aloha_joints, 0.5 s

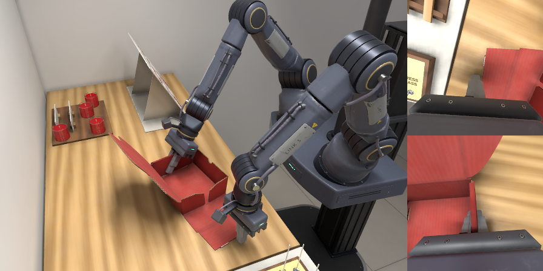R joints -30 53 -18 98 -45 4 40, 580 -23 23, 52 20 -83, 36 -93 0, 9. L joints 1 32 -13 107 -20 39 24, 438 293 25, 0 -1 -100, 36 -93 0, 0. Torso joints 473. Base. Camera 668 789 726, -20 -79 -58, -97 24 0
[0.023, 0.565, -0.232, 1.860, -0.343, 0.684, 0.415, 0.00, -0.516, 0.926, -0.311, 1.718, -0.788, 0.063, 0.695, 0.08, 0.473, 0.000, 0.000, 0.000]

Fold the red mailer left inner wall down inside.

[0.024, 0.603, -0.228, 1.842, -0.343, 0.667, 0.418, 0.00, -0.555, 0.953, -0.378, 1.730, -0.783, -0.010, 0.716, 0.00, 0.473, 0.000, 0.000, 0.000]
